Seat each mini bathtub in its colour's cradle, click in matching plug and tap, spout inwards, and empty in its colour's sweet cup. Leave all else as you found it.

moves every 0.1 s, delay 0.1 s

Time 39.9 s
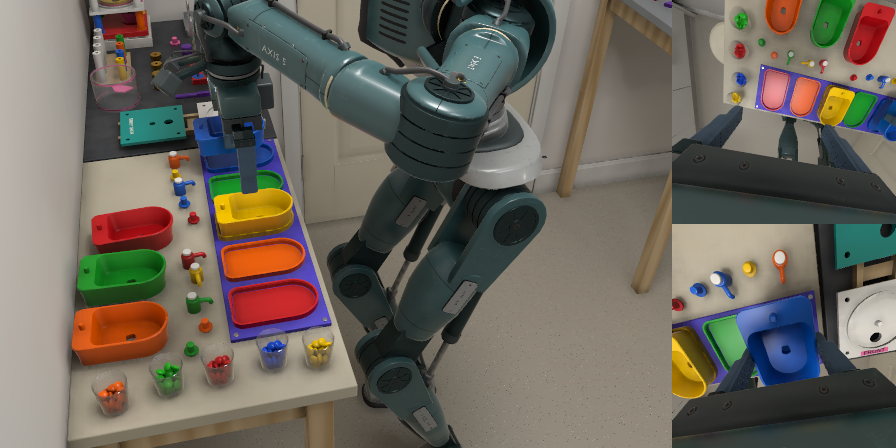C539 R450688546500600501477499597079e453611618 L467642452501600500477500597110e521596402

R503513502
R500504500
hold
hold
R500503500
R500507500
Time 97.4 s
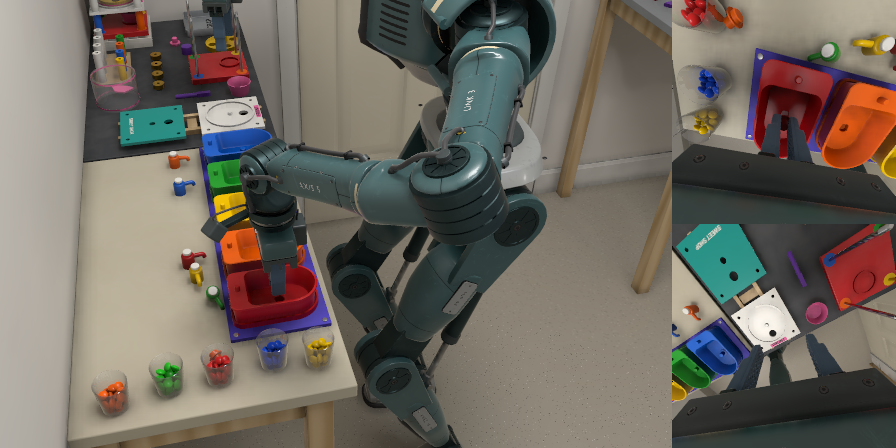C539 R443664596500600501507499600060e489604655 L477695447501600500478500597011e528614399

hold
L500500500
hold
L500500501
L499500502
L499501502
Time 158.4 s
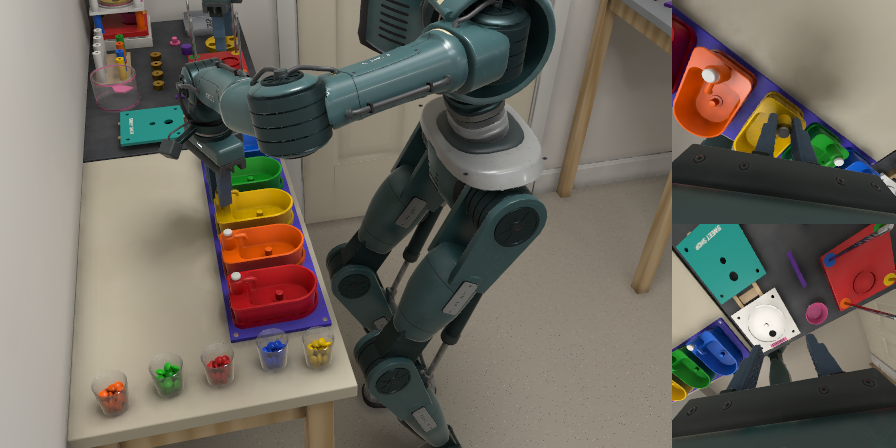C539 R443664596500600501507499600060e489604655 L451687493501600501439500579019e484609430

L499504500
L499505500
L500507500
L500508500e498500503
L500508500e498500503
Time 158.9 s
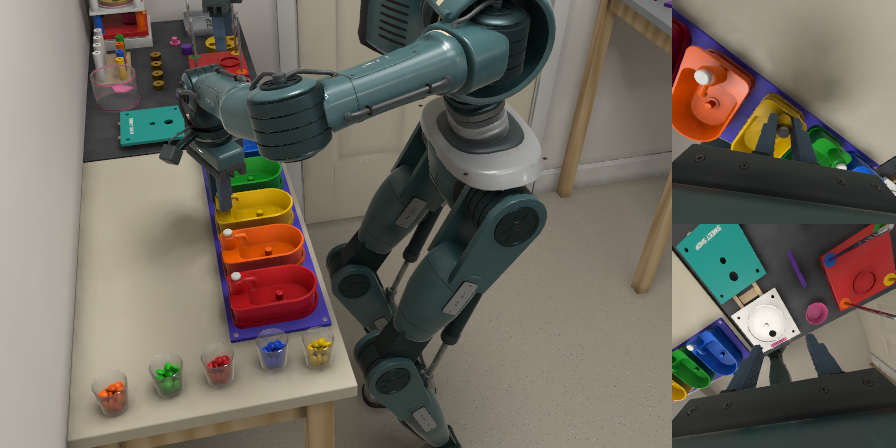C539 R443664596500600501507499600060e489604655 L451690493501600501439500579019e484610431

L500508500
L500510499
L500512499500500500500
hold
hold
L501508499
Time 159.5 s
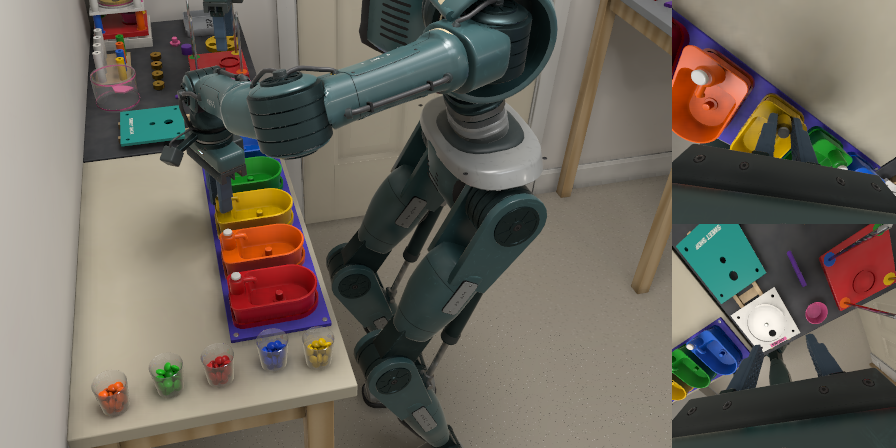C539 R443664596500600501507499600060e489604655 L451690493501600501439500579019e484610431

L501503499
L500500499
L500497500
hold
hold
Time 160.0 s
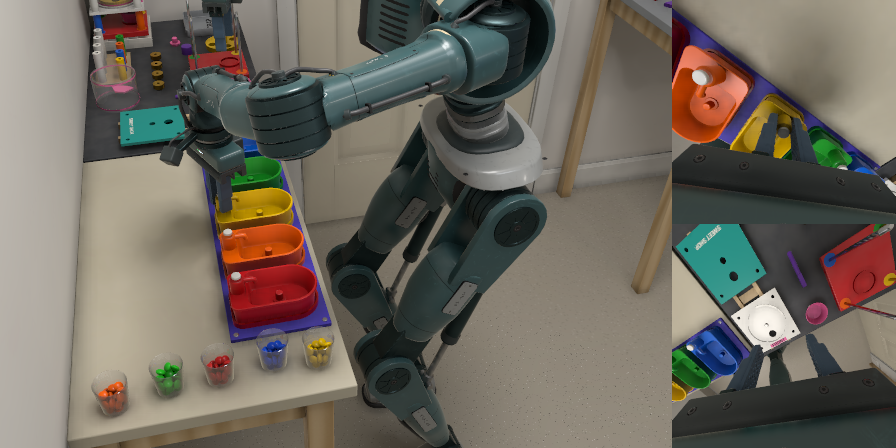C539 R443664596501600501507499600060e489604655 L451690493501600501439500579019e484610431

hold
L500501500
L500502500500500500511
L500502500
hold
hold
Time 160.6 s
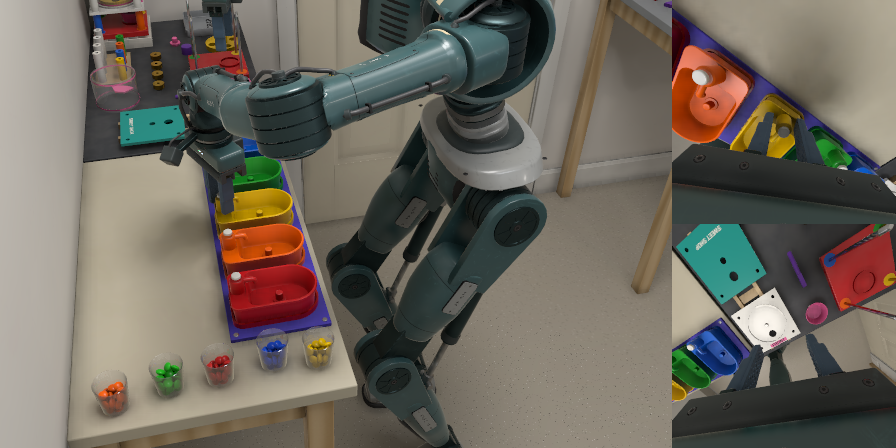C539 R443664596500600501507499600060e489604655 L451690493501600501439500579030e484610431

R500498502 L500498500
R498489510 L500488500
R495480518 L501476498499500501500
R495477520 L507470487498500503500
R496480518 L515471474496500504528
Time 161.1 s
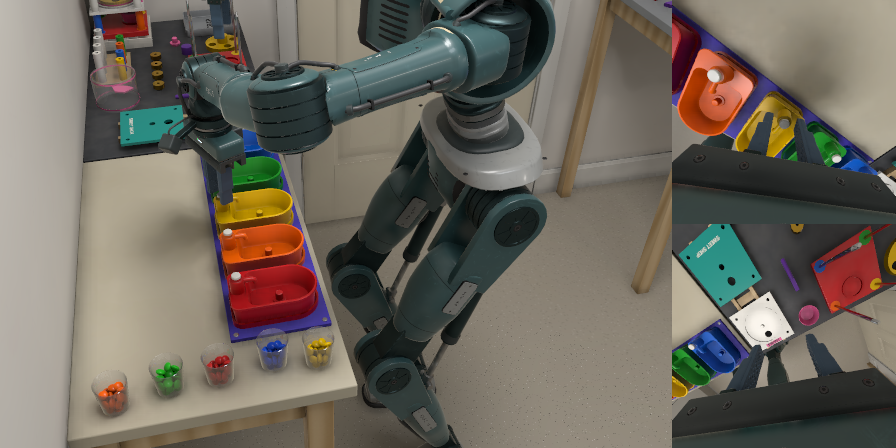C539 R442657602500600501507499600060e493604657 L452682491499600499439500579030e486605428

R497488510 L521479464497502503500e527482471
L525489459499506501500e535489466
R500500500 L526496457501510499500e541496465
L527499458501514497500
L525500463501517496500
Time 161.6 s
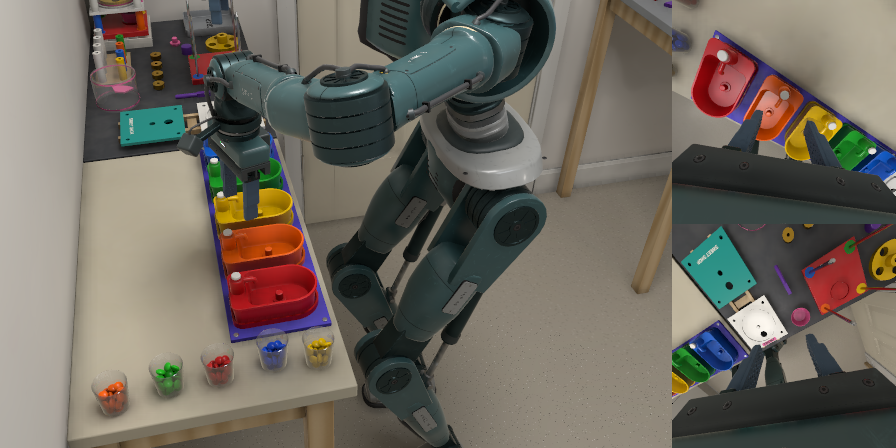C539 R441654605501600501507499600060e494604657 L463675472496600498448499586058e501600413

L523500465501518497500
L521500467501518498500
L520500469500517499500
L519500469499517501500
L518501468499518503500
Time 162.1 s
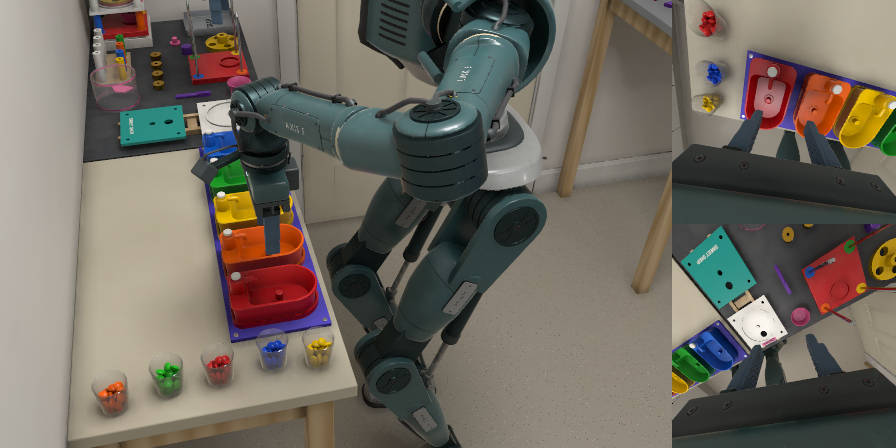C539 R441654605501600501507499600060e494604657 L475675453499600501479499598058e523602401

L517501469499516507500
L516500470499514510500
L514500472499512513500
L512501474500510515500
L510503477501507516500
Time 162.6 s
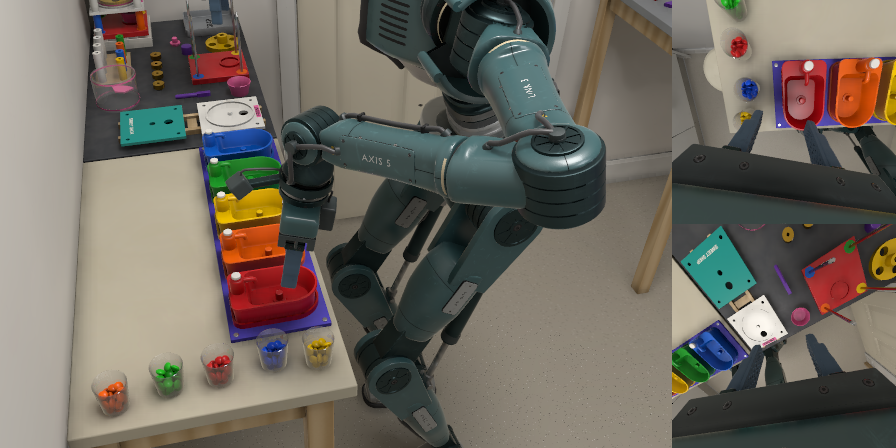C539 R441654605501600501507499600060e494604657 L484675436478598503508499600058e559608397

L508504479501505517500
L507504482501503517500e553510518
L506504483502501518500e549512522
L505505485502500518500
L504508486502500518500
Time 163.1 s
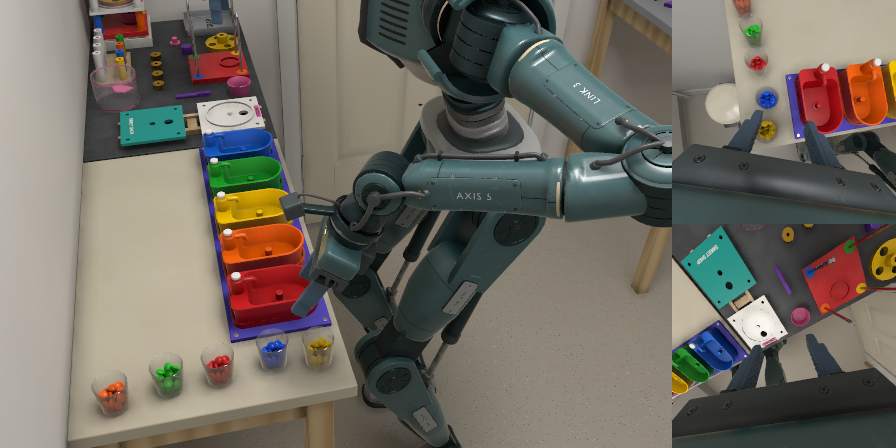C539 R441654605501600501507499600060e494604657 L487677426451587507513499599058e582612404

L504511488502500518500
L503512490501499517500
L502513493501499513500
L500513497501500509500
L500508499
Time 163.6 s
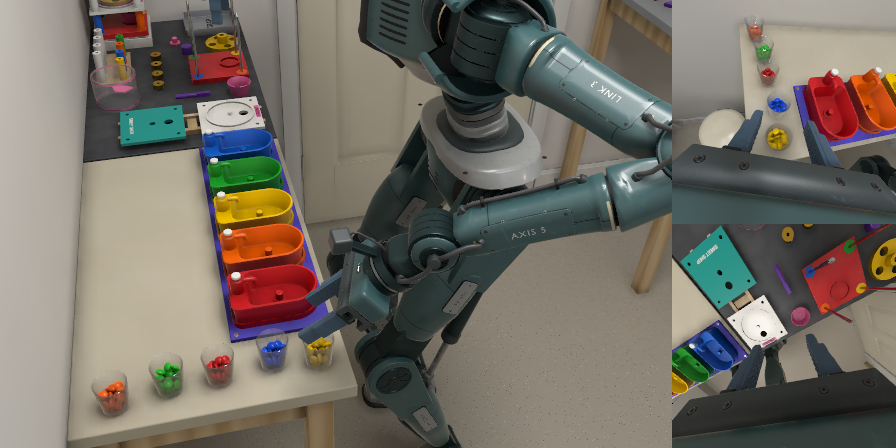C539 R441654605501600501507499600060e494604657 L488684421427568509512500599058e595614412

hold
L500500500500500500500
hold
hold
L500512501
L500523502501500500500e494512497
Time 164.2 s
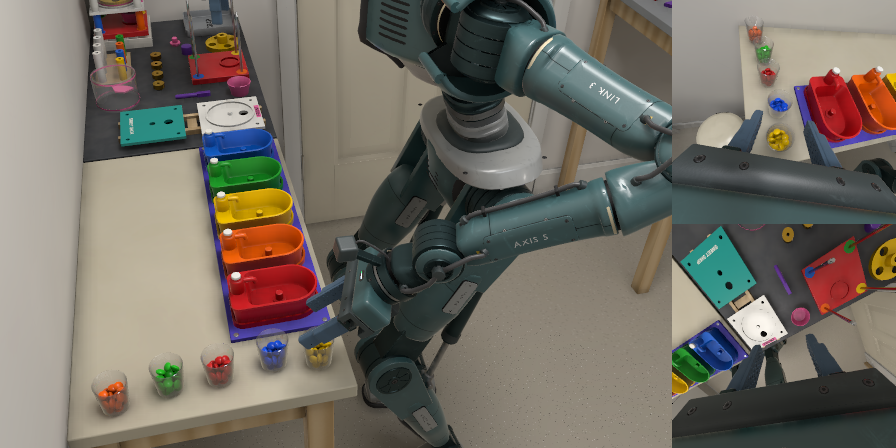C539 R441654605501600501507499600060e494604657 L488685421426567509513500599058e595614412

L500523501e495513498
L500517500
L500511500
L501507500e495500497
Le496497497
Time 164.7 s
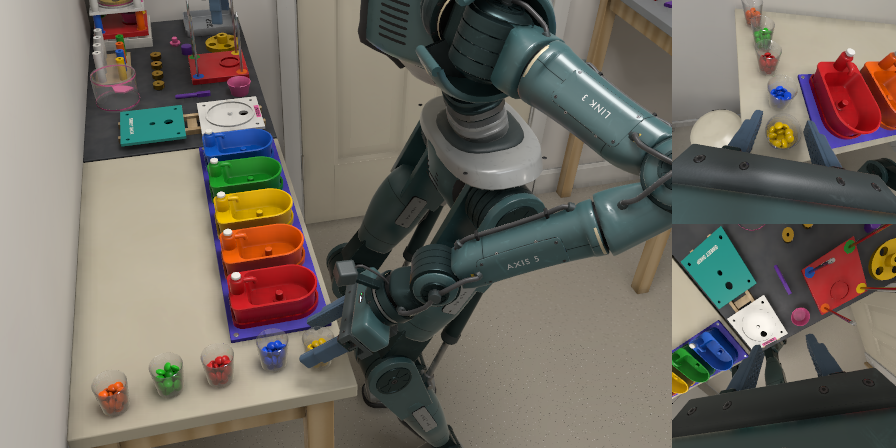C539 R441654605501600501507499600060e494604657 L488695422426567510513499599058e593619411

L500501500
hold
L500500500500500500497
hold
L500500500500500500497
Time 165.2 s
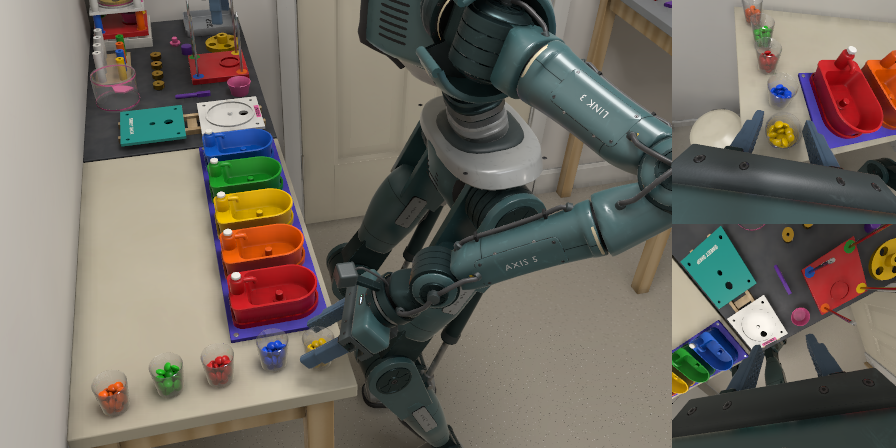C539 R441654605501600501507499600060e494604657 L489695422426567510513499599055e592618410

hold
L500500500500500500497
hold
L500500500500500500497
hold
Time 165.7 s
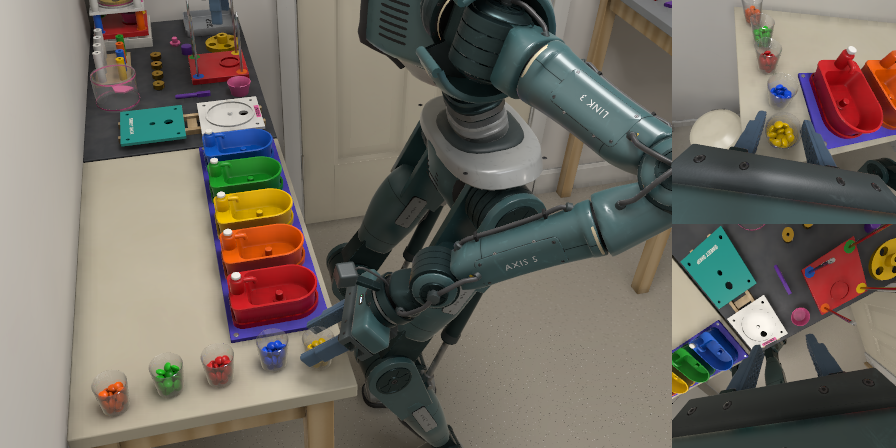C539 R441654605501600501507499600060e494604657 L489695422426567510513499599046e592618410

L500500500500500500497
hold
L500500500500500500497
hold
L500498500500500500497
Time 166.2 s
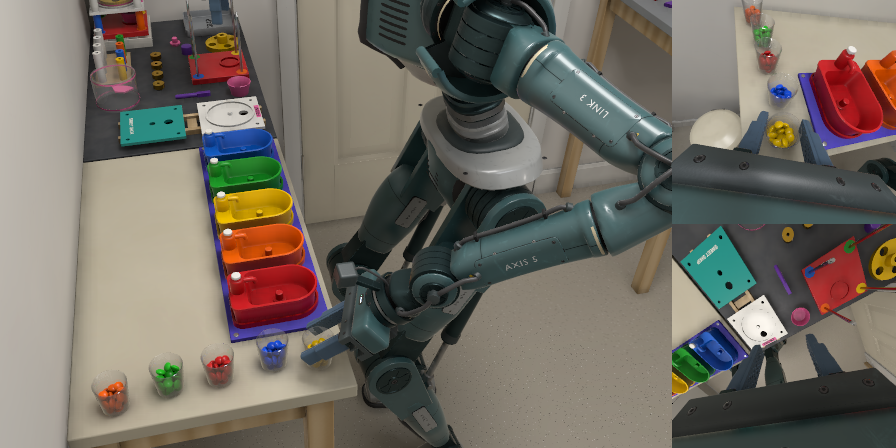C539 R441654605501600501507499600060e494604657 L489695422426567510513499599044e592618410

L500487500
L500477501500500498500
L500475504499500492497
L501478508498500485500e493487494
L501484511498500482500e486490489
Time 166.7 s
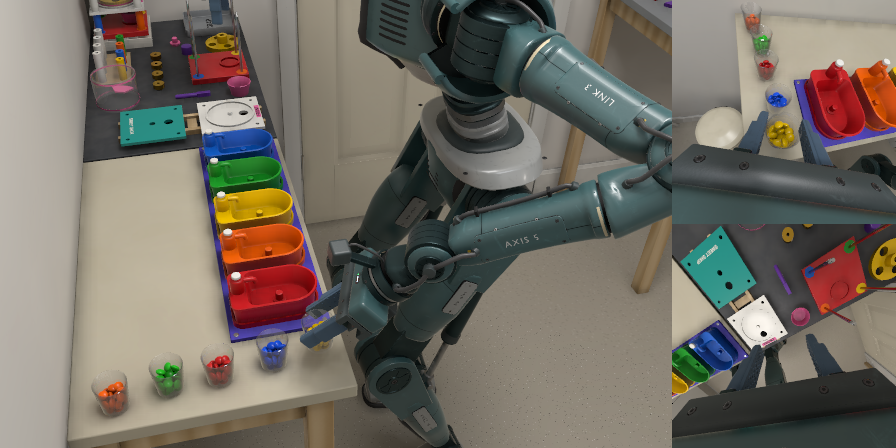C539 R441654605501600501507499600060e494604657 L489687423432573509513499599044e593614410

L500490514498500481500e477495485
L500493516498500482500
L500495518498500482500
L499497520499498482500
L499497522499497481500
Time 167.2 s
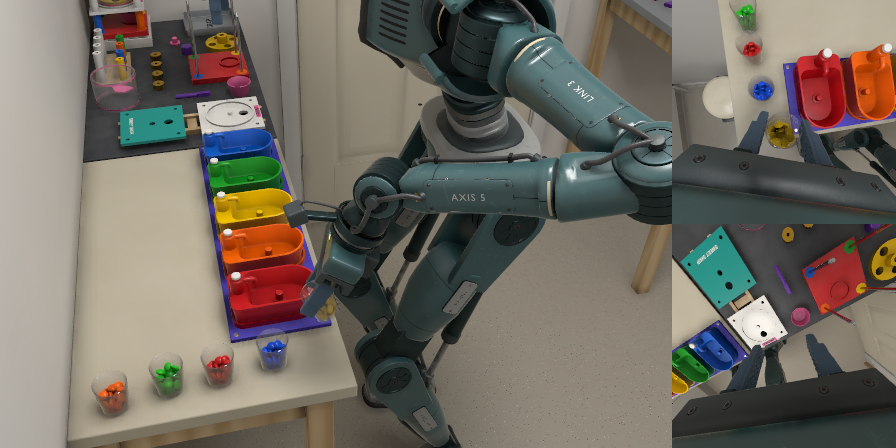C539 R441654605500600501507499600060e494604657 L489682431461592506512499599044e580610403

L499498524499495482500
L498498525499492483500
L497499528499489485500
L495499530500487487500
L495500532501486490500
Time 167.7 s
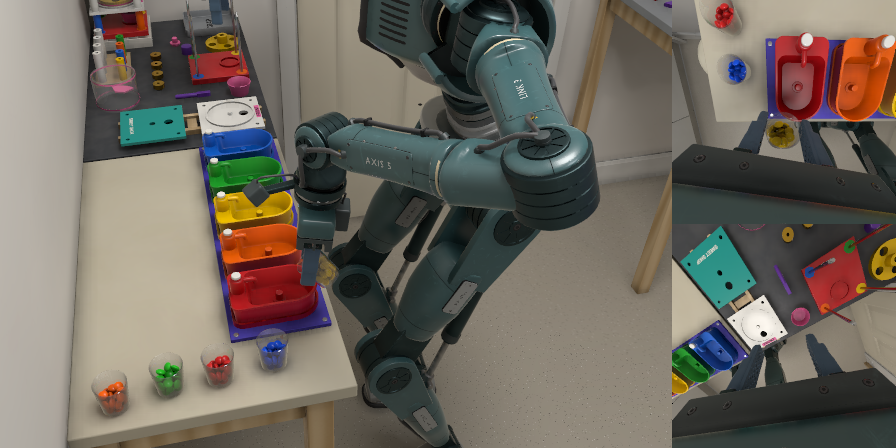C539 R441654605501600501507499600060e494604657 L488681447493600500494500600044e544606396

L494500533501484493500
L493500533501482496500
L493500532501481498500e461496510
L492500532501481500500
L491500533500481502500
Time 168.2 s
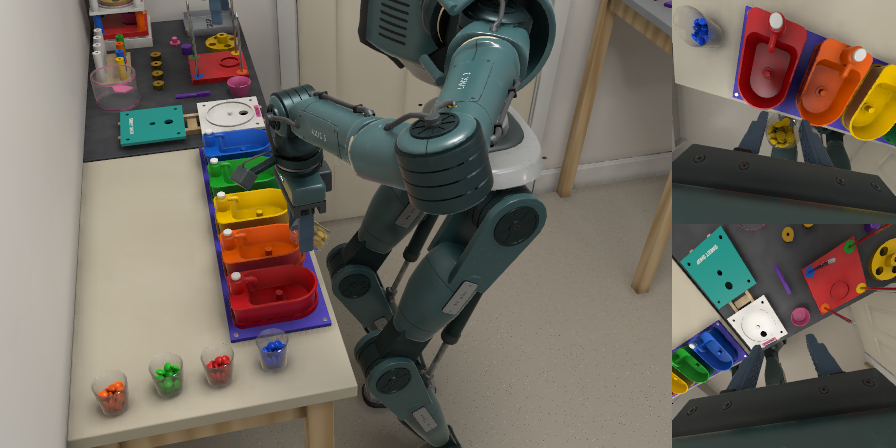C539 R441654605501600501507499600060e494604657 L485681463501600500466500594044e524605400

L490500534499482503500
L489500537498482504500
L488500542498483504500
L488500545498485504500
L488501548499490502500e453503544
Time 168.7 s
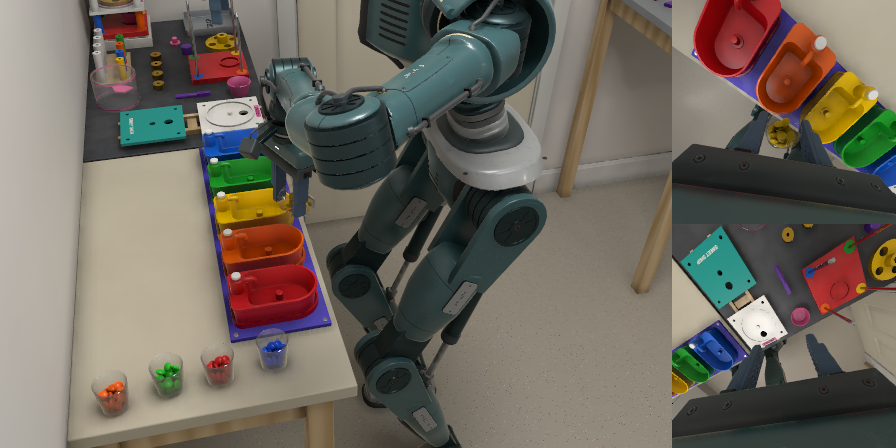C539 R441654605501600501507499600060e494604657 L479681486495600495435500576044e496607417

L488502548500495500500e460504543
L491503539502498499500e474507532
L495504526503499498500
L497503513
hold
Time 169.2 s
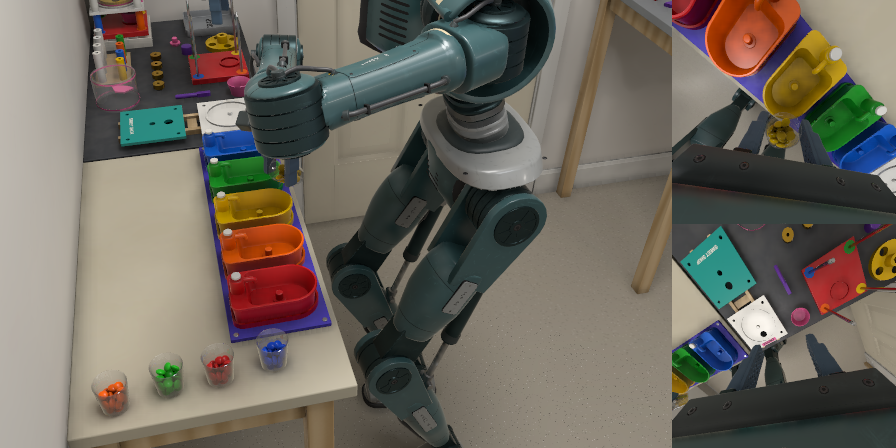C539 R441654605501600501507499600060e494604657 L475682503497600497432500573044e484610432

hold
hold
hold
L500501500503501497500
L500501500506501493500
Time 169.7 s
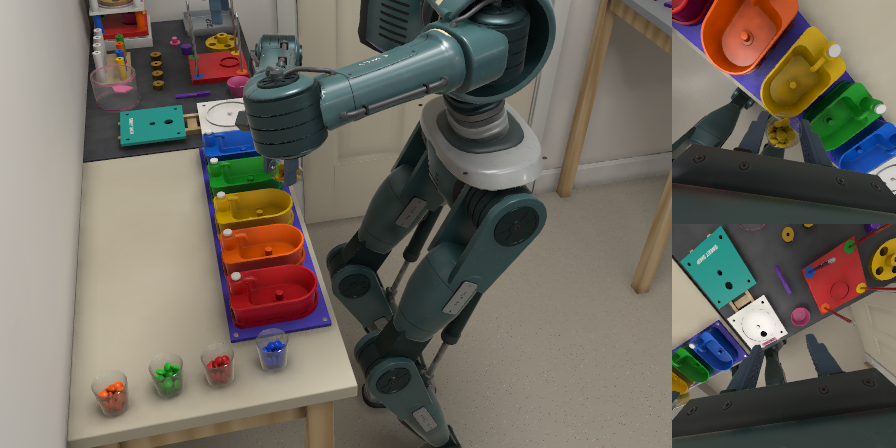C539 R441654605501600501507499600060e494604657 L475683503498600499432500573044e484610432

L500502500509500490500
L500503500511500488500
L500504500512500487500
L500503500513500487500
L500503499513500488500
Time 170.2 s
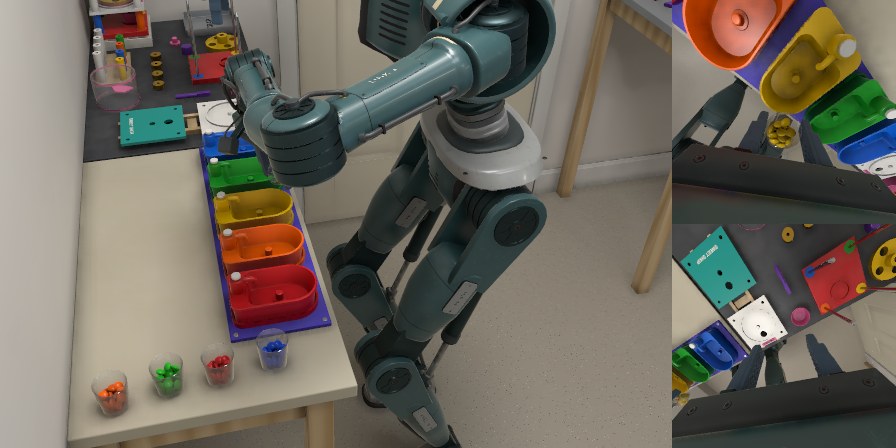C539 R441654605501600501507499600060e494604657 L475684503520596518432500573044e489616425

L499504499513500487500
L499504499512500487500
L499504499512500488500
L499504499511500489500
L499503499510500489500e502511502
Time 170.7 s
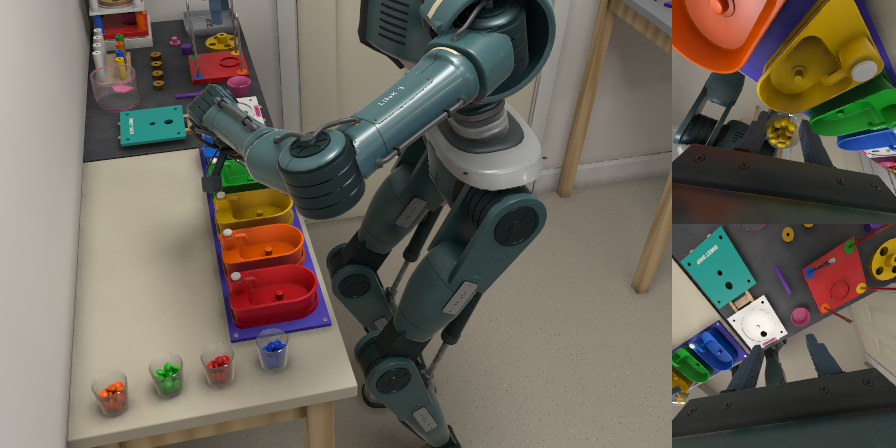C539 R441654605501600501507499600060e494604657 L474686503542582539432500573044e494625422

L499502499510500490500
L499501499509500490500
L499500499509500491500
L499499500508500492500
L499500499508500492500
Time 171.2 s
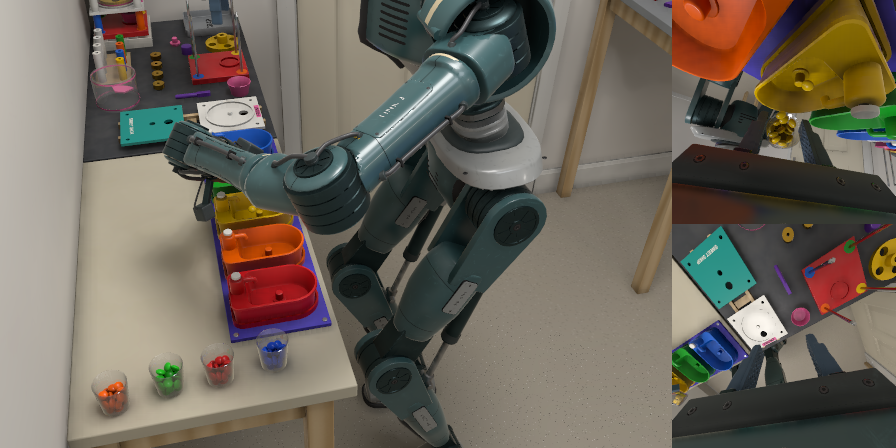C539 R441654605501600501507499600060e494604657 L474687502555566551432500573044e495631423

L499499499508500492500
L499499499508500491500
L499498499507500492500
L499497499507500492500
L498495499508500492500
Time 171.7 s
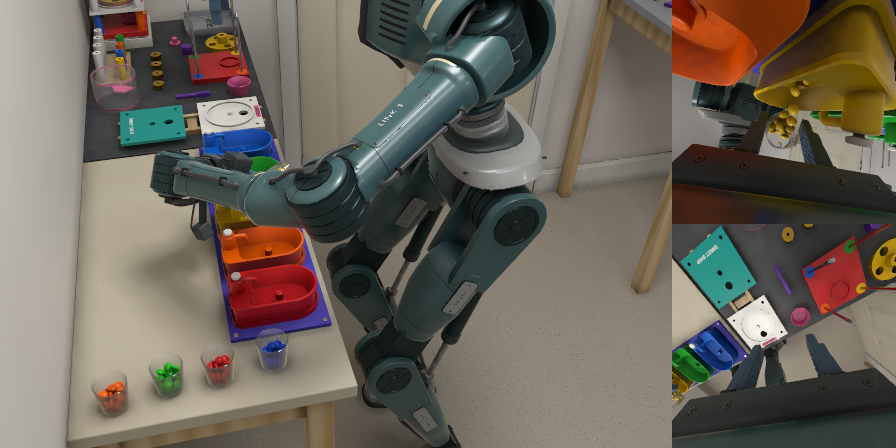C539 R441654605501600501507499600060e494604657 L473686502563550559432500573044e495635426

L499494499508500492500
L499493499507500492500
L499495499506500493500
L499497499505500495500
L500498499503500497500
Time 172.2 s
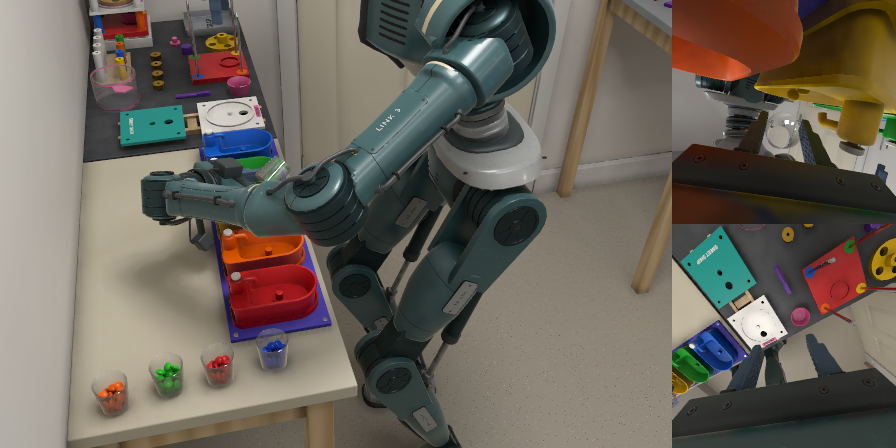C539 R441654605501600501507499600060e494604657 L473683501569533564432501573044e494639429

hold
hold
hold
hold
L500503501497500504500
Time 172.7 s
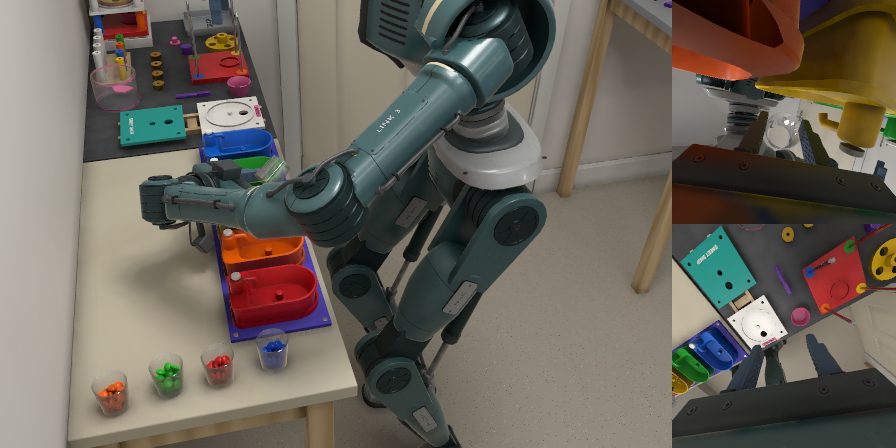C539 R441654605501600501507499600060e494604657 L473683501570530565432500573044e494640430

L501505501493500508500e499490493
L502507501490500510500e500487491
L502509502488500512500e501486491
L502507502487500514500
L502504501486500514500
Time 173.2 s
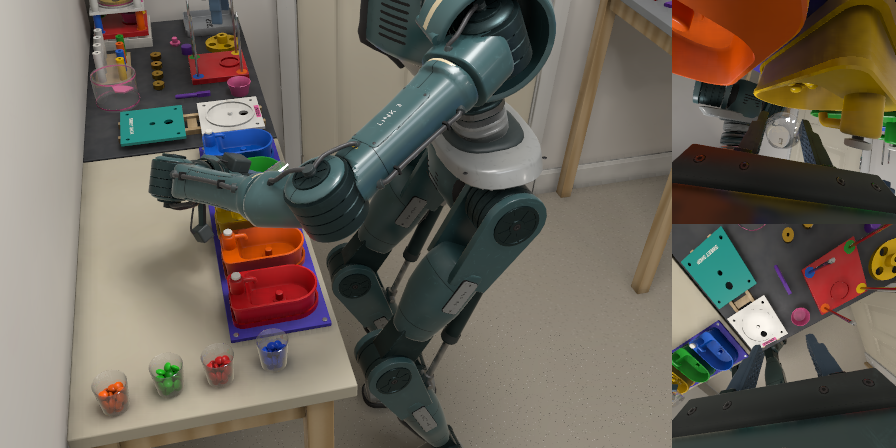C539 R441654605501600501507499600060e494604657 L474687502561555557432500573044e495634425

L502502501486500514500
L501499502487500514500
L501495500487500514500
L501491497487500513500
L501488490487500513500
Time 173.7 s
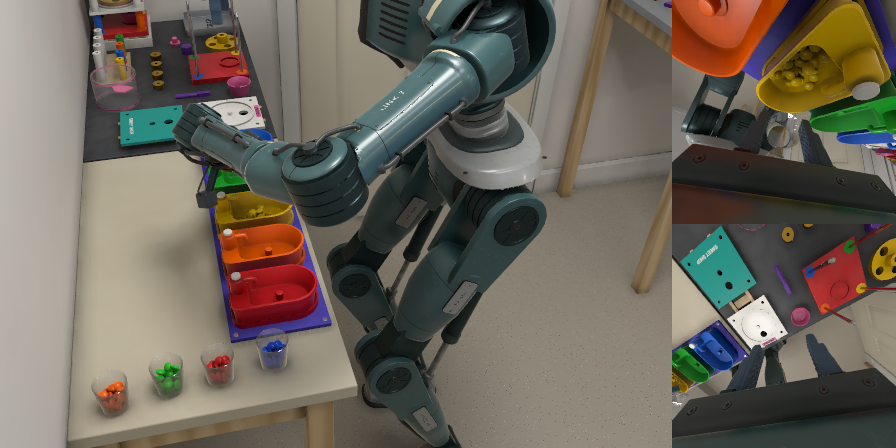C539 R441654605501600501507499600060e494604657 L474686502545579541432500573044e494626422

L501489484487500514500
L502491480487500514500
L503493477486500513500
L503495473486501513500
L504496470487504513500e512482488
